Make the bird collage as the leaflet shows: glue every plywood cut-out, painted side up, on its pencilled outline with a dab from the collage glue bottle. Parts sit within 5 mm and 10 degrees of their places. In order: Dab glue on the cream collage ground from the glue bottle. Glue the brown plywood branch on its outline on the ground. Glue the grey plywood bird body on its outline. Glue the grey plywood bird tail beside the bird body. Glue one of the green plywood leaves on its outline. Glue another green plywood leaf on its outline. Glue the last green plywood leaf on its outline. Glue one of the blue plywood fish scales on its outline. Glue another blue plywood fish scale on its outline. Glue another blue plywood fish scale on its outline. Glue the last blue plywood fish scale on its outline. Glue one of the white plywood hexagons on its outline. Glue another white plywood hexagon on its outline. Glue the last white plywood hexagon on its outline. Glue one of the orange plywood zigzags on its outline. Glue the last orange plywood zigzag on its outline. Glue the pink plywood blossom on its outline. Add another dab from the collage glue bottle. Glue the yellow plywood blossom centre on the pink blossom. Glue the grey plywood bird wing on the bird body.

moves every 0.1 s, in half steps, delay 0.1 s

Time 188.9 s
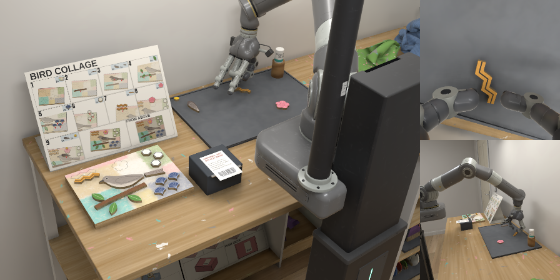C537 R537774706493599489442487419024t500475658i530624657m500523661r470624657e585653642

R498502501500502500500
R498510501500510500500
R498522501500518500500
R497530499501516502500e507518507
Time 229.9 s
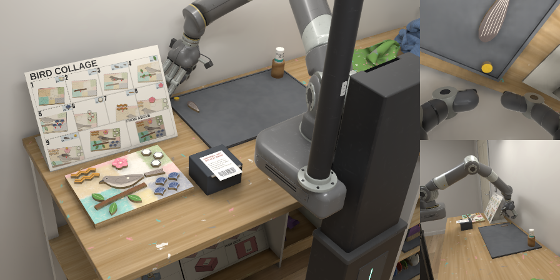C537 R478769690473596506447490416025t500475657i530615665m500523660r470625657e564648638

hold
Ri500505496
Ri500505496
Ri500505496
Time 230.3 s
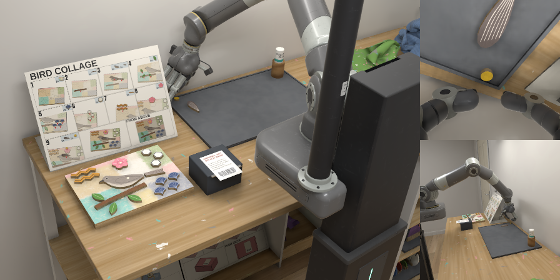C537 R478774690471596506448490415025t500475657i530618663m500523660r470625657e564651639

R500510500i500505496
R502524499
R503532501
R503532501i500502498
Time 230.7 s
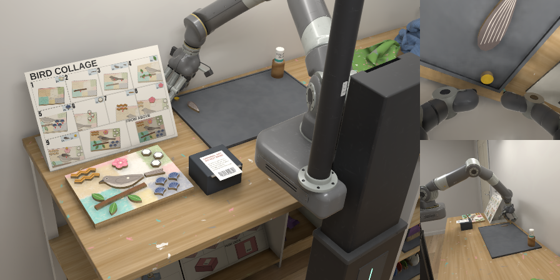C537 R478776690471596506448490415025t500475657i530623658m500523660r470625657e563652640

R500526500
R499520498
R502514499
R502506499t500500501
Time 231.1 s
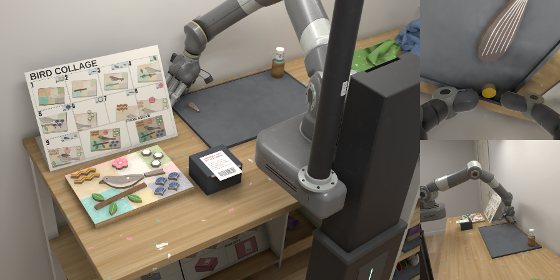C537 R478782690471596506448490415025t500475657i530623659m500523660r470625657e562656641

hold
Rt500499502
hold
Rt500503501i500502498m500495500
Rt500504501
hold
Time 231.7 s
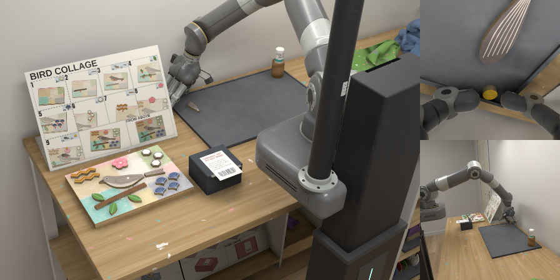C537 R478782690471596507448490415023t500476657i530623659m500522660r470625657e562656641

Rt500503501m500495500
Rt500502501m500495500
Rt500503501m500495500
Rt500503501m500495500
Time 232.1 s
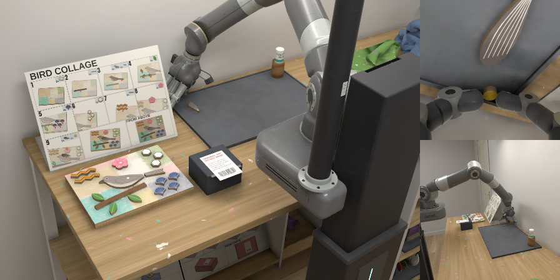C537 R478783690471596507448490415012t500480657i530622659m500516660r470625657e562656641

Rt500499500i500502498m500498499r500499500
Rt500500499i500499501m500496498r500496504
Ri500496503r500493506
R499496498i500495504m500497498r500492506
R499484498i500495504r500492506
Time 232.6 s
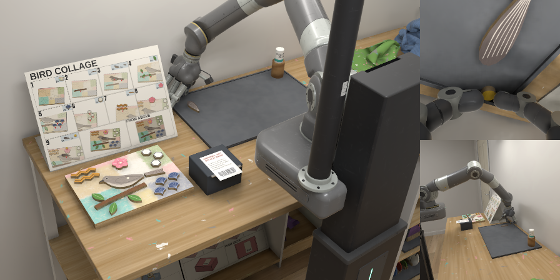C537 R478783690471596507448490415011t500480657i530620661m500514660r470622660e562656641

R502466499t500503500i500494505m500497499r500492506
R506452499t500503499i500494504r500492505
R520444495500498500500i500497502r500492505
R538444486
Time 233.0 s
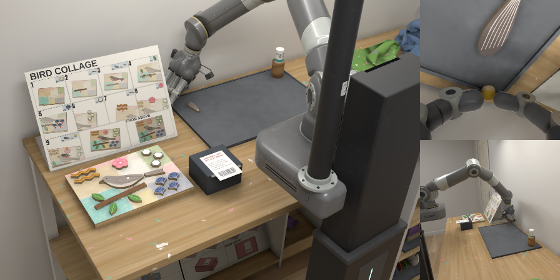C537 R479776689471596507448490415010t500481658i530614666m500514660r470612667e564651640

R562452478i500497502m500496498r500497502
R587468470
R599484455500498500500
R598496437
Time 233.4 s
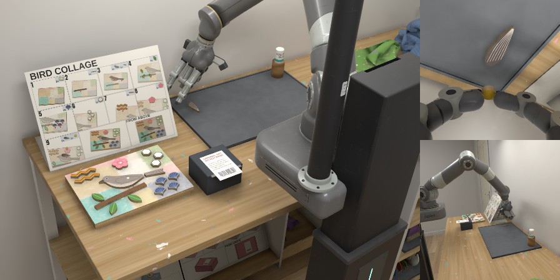C537 R492766685471596507448491415010t500481658i530610668m500514660r470606670e576639635

R567500414497498499500
R514500393497496499500
R468502383
R438502388
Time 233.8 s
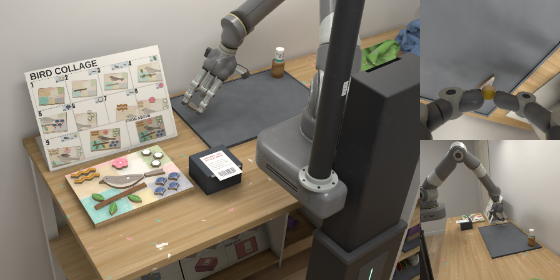C537 R506765666471595506450490414010t500481658i530609669m500514660r470605671e584627626

R424500396499498498500
R418500400
R412500404
R408500408500498500500
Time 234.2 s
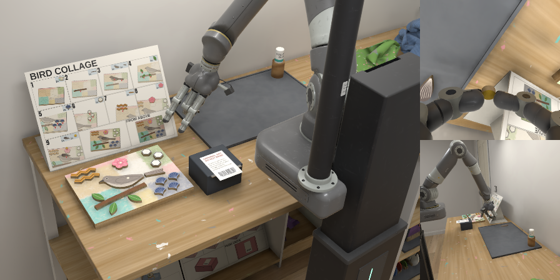C537 R490765642471596506451490413010t500481658i530609669m500514660r470605671e565620617

R407500410500496500500
R408500411
R408500411500498500500
R407498410
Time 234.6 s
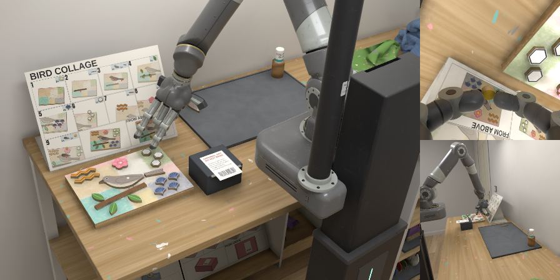C537 R469765622471596505452490413010t500481658i530609669m500514660r470605671e544618606

R410500415500498500500
R416500420
R426508430
R441520442501498502500
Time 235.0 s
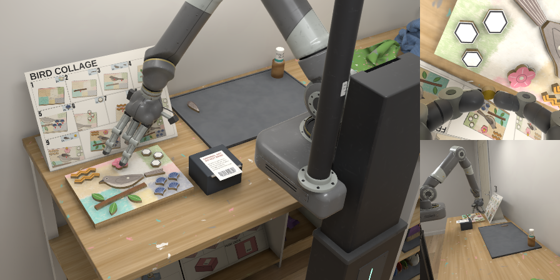C537 R449765603472596505453490412010t500481658i530609669m500514660r470605671e528620595

R461530463
R481536481498498501500
R494528494
R500512500
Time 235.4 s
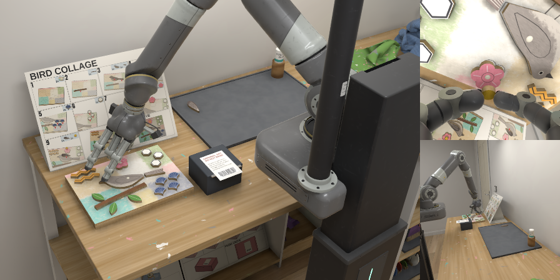C537 R439772593471596504454490412010t500481658i530609669m500514660r470606671e518626590

hold
hold
hold
R500510500
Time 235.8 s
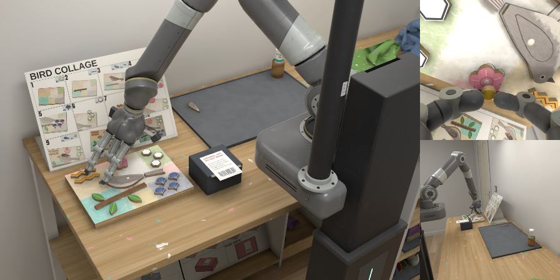C537 R439773593471596504455490412010t500481658i530609669m500514660r470606671e517627590

R502520499
R502520499
R500512500
hold
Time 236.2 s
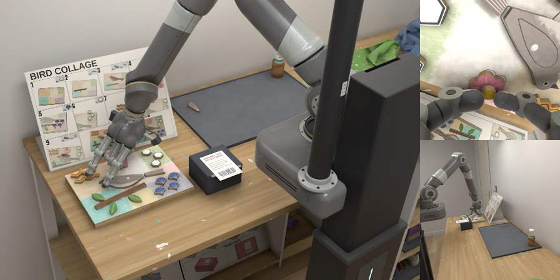C537 R439777593471596504455490411010t500481658i530609669m500514660r470606671e515629590

R500502500
hold
hold
R500502500t500501499m500498499
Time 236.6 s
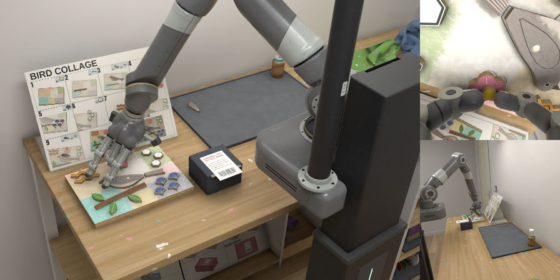C537 R439777593471596504455490412010t500481657i530609669m500515660r470606671e515629589

R500504500t500500501m500499500
Rt500498500m500502500
Rt500497500m500503500
Rt500496500m500504500
hold
R501496502t500495500i500501499m500504500r500501499
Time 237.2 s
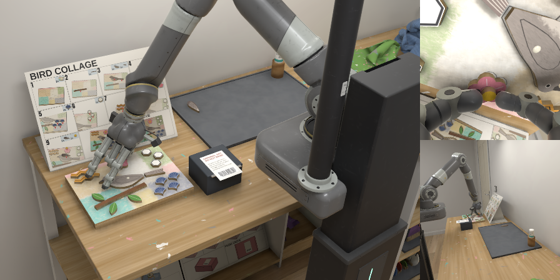C537 R439777593471596504455490411015t500479657i530609669m500517660r470606671e515629589

R506480506t500489501i500508494m500509500r500510494
R516466514500502500500t500493501i500512491r500514491
R541472536499506498500i500512491r500514490
R567486555497508495500t500499500i500509493r500509492
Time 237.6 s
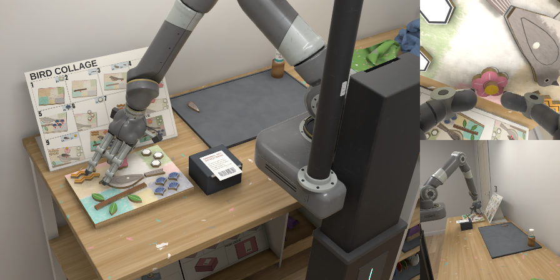C537 R441773595471596504454490412030t500471658i530615665m500524660r470614666e518626590

R583496573497510495500r500505495
R594500583497512495500i500503497r500503497
R596500584497512495500r500506495
R596500584497512495500
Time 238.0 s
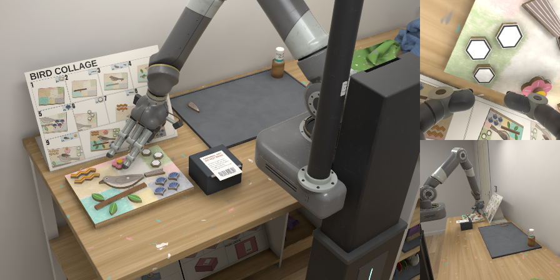C537 R459772610474597505447490416033t500470657i530624658m500527660r470618663e530622600

R595500582496512493500i500504496
R596500584496512493500i500503497
R595500585497512495500
R595500582497512495500r500501499
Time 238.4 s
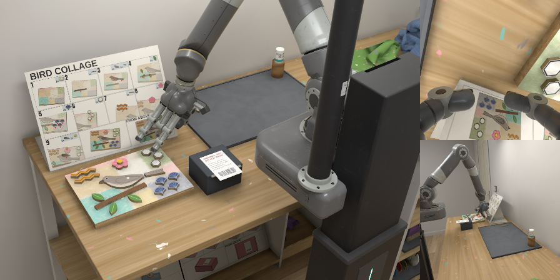C537 R480771629479598504439490421033t500470657i530621660m500527660r470624658e546621611

R595500582494512494500
R595500585494512494500i500503497
R594500588497512495500
R591500587497512495500
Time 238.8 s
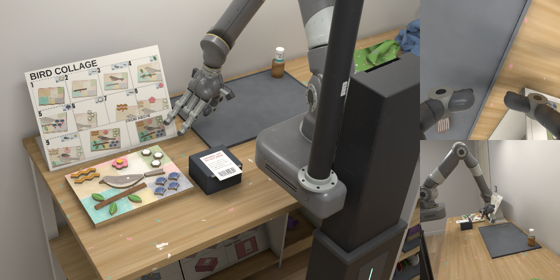C537 R502771648483598503432490427033t500470657i530620661m500527660r470624658e564622620

R589500591495512496500i500503497
R586500593495512496500i500503497
R576500601497512495500i500503497
R553500601497512495500i500503497
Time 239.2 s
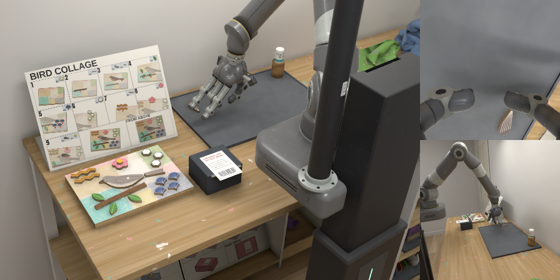C537 R522771668486599500425490434033t500470657i530617663m500527660r470623658e580627626

R487502574495512496500i500504496
R420502538495512496500i500505496
R384500503497510495500i500506495
R380498485499510494500
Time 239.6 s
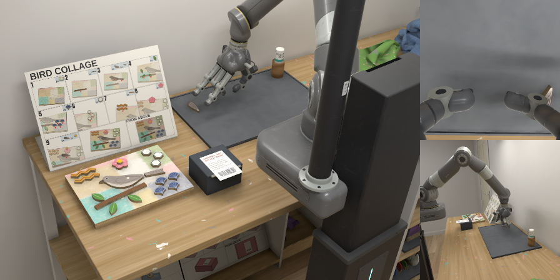C537 R521772684488599497419489442033t500470658i530616665m500527660r470623658e578636633

R397500481498510497500i500505496
R415504484499508498500i500505496
R437512489499506498500i500505496
R458514493i500503497
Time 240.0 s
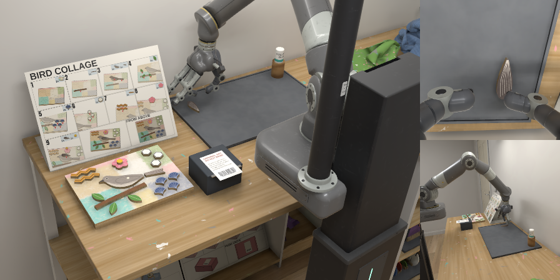C537 R498772681491600496415490448033t500470658i530621660m500527660r470623658e561640633

R481510495500502500500
Ri500502498
hold
hold
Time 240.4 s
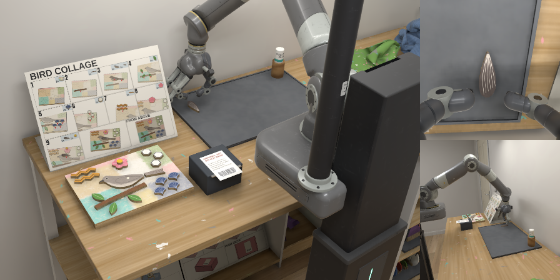C537 R492774680492600496414491450033t500470658i530624657m500527660r470623658e557643634

R499516498
R501530497
R502534499
R500530500
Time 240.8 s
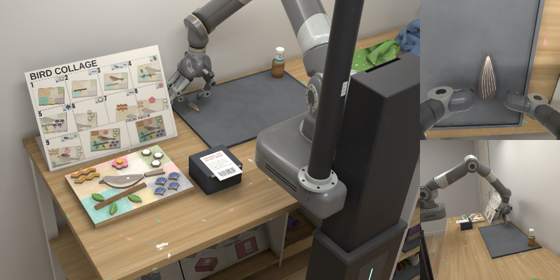C537 R492777680492600496414491450033t500470658i530625657m500527660r470623658e556645635

R500522500
R500516500
R500508500
hold
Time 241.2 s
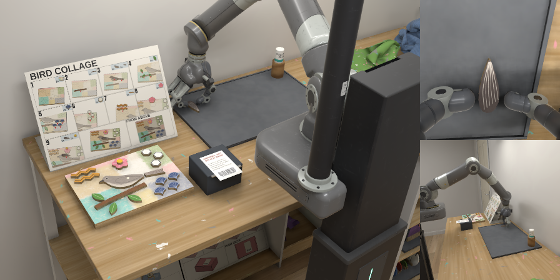C537 R492783679492600495414491450033t500470658i530625657m500527660r470623658e555648636

hold
Rt500504500m500496500
Rt500505500m500495500
hold
Rt500504500m500495500
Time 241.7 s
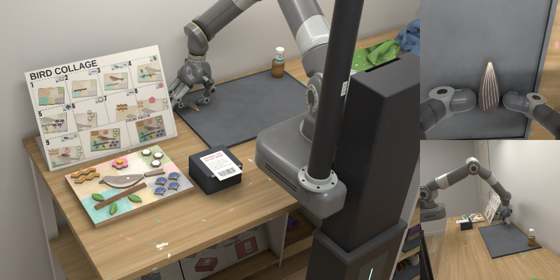C537 R492783679492600496414491450029t500472657i530625657m500524660r470623658e555648636

Rm500495500
Rt500502500m500495500
Rt500503500m500495500
Rt500499500i500499501m500499499r500501499
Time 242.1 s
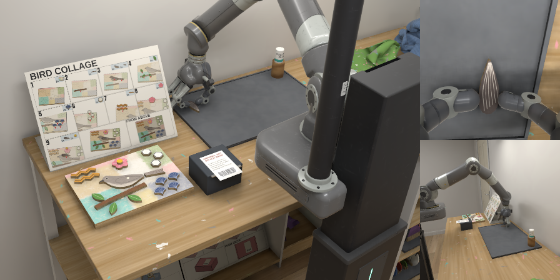C537 R492783679492600496414491450020t500476658i530625657m500519660r470623658e555648636

Rt500501499i500494505m500496498r500498502
Ri500493506m500496497r500494505
Rt500503499i500493506m500495498r500492506
R500488500t500503499i500492506r500492506
R500474500i500492506r500495503
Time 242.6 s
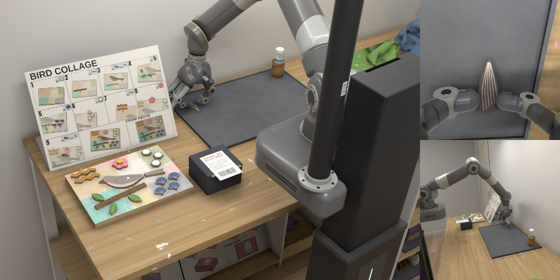C537 R492783679492600496414491450019t500476657i530619662m500518659r470617664e555648636

R504458500498496501500t500504499i500492506
R510448496498488501500i500492505r500502498
R525442494500482500500i500494504
R546444491500480500500e547458485
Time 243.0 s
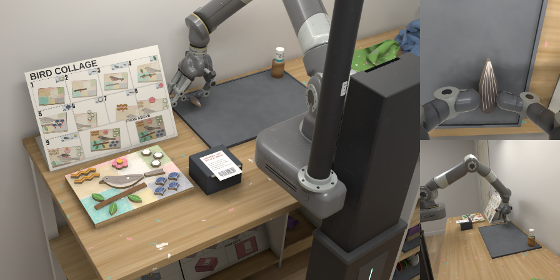C537 R493774679492600495416490446018t500476658i530610669m500518660r470606671e558643634

R573458481500478500500i500496502m500495498e563458484
R589478469499474498500
R552492432497472499500
R503498395497468499500i500497501
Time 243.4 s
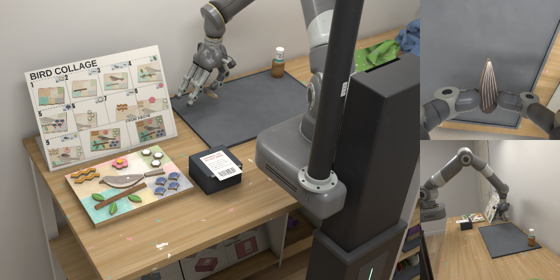C537 R508765675493600494427491432018t500477658i530604672m500518660r470605672e571633630

R466502380499468498500
R445500384499468498500
R435500390499468498500
R428500394500468500500
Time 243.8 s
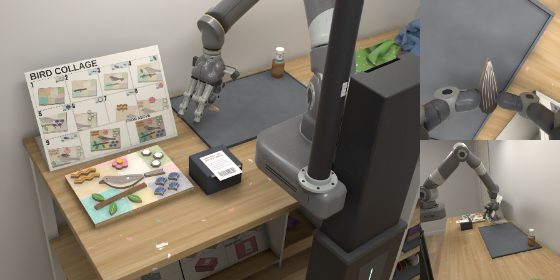C537 R503765650495600492446491416018t500477658i530600673m500518660r470605672e568625623

R425500394500468500500
R423500395498468501500
R423500397497468499500
R421500398499468498500
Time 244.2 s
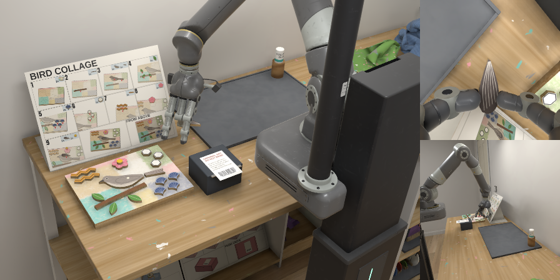C537 R487765626497600492469491405018t500477658i530600673m500518660r470605672e555624618

R420500397498468501500
R421500398499468503500
R422500400500470500500
R422500400500470500500
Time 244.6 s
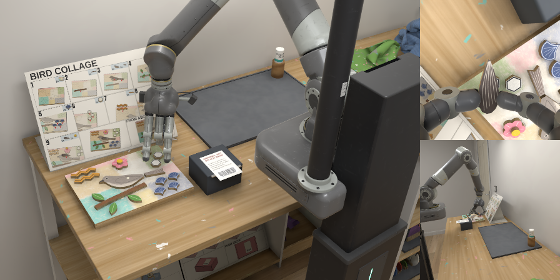C537 R469765603499600491494490401018t500477658i530600673m500518660r470605672e540627613

R425500405499470503500
R433502414499472503500
R445514430500476500500
R458528446500480500500
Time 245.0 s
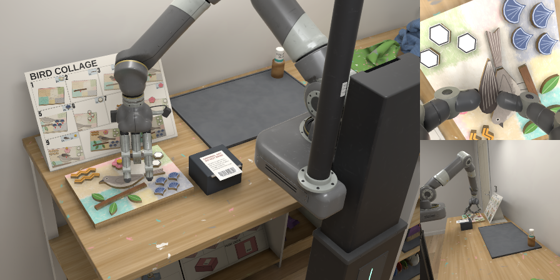C537 R452765582501600491516490402018t500477658i530600673m500518660r470605672e525632606

R476536468499486503500
R493534488499490503500
R499520498
hold
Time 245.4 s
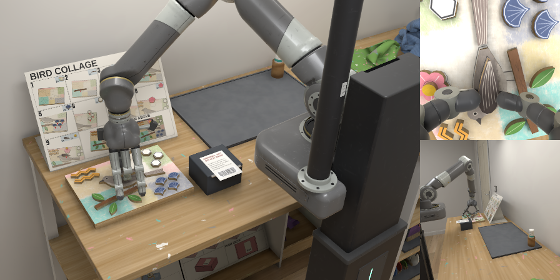C537 R446773574503600491528490405018t500477658i530600673m500518660r470605672e516640604

hold
R502498499500500500500
hold
R500502500e499506506
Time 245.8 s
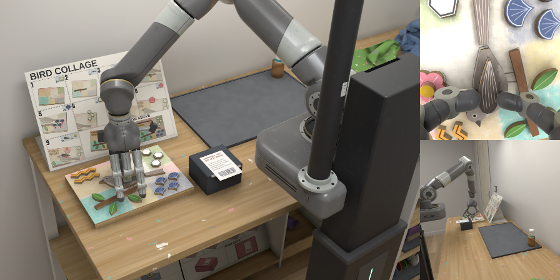C537 R446773574502600491529491405018t500477658i530600673m500518660r470605672e516640604

R501510502500502500500
R502518503
R501518502
R498512501
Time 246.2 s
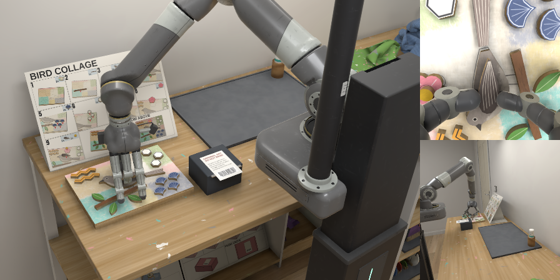C537 R446776574502600491528490405018t500477658i530600673m500518660r470605672e515642605

R498506501
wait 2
Rt500502499m500498499r500503498
R500502500t500501500m500499500r500501500
Rt500498500m500502500
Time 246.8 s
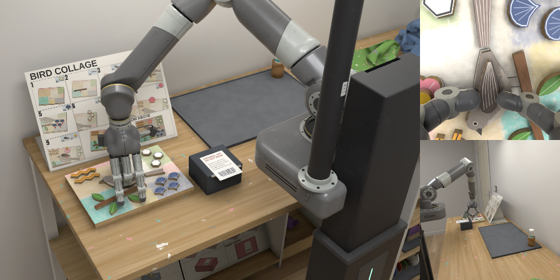C537 R446777574502600491528490405018t500477658i530600673m500518660r470605672e514643605

Rt500497500m500503500
Rt500495500m500505500
R502502499i500502499m500505500
Rt500498500m500503500r500501499
